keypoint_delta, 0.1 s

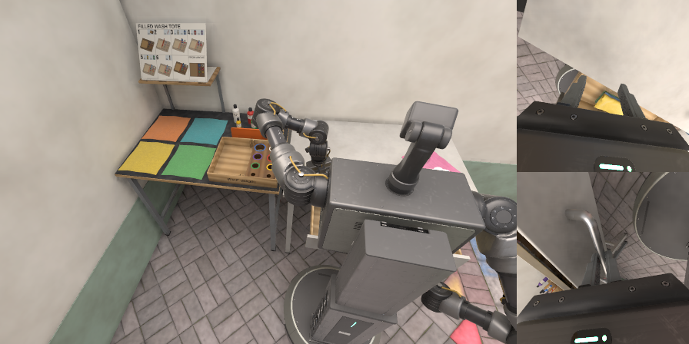R 515 1156 462, -17 75 64, -13 63 -77, 12. L 250 958 808, 14 99 3, 96 -15 23, 59. Base. Camera 1855, -4 74 67, 100 6 0

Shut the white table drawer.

R501500507499507491502493509 L500500500 B500500500
